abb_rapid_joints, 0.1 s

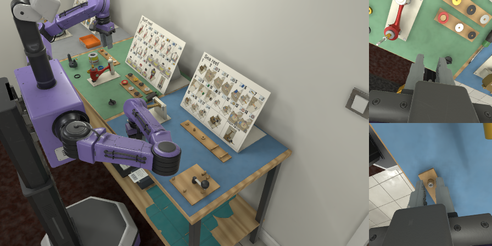R joints 84 48 81 135 -71 -100 38, 324 -109 32, 0 0 -100, 99 -15 -1, 20. L joints 99 84 106 112 -18 -149 116, 406 403 257, 0 0 -100, 42 -91 0, 24. Torso joints 714. Base. Camera -10 -1050 1043, 38 64 -67, 86 -51 0
T_ROB_R: MoveAbsJ [84.0,47.5,81.3,134.7,-70.9,-100.4,37.6], vmax, fine, tool0;
T_ROB_R: g_MoveTo 20.0;
T_ROB_L: MoveAbsJ [99.5,83.8,106.1,111.8,-17.9,-149.3,116.2], vmax, fine, tool0;
T_ROB_L: g_MoveTo 23.6;
Set_torso [714.0];
Set_base [0.0,0.0,0.0];

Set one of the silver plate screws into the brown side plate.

T_ROB_R: MoveAbsJ [83.7,47.4,81.0,134.5,-71.6,-100.1,37.6], vmax, fine, tool0;
Set_base [0.1,0.0,0.0];
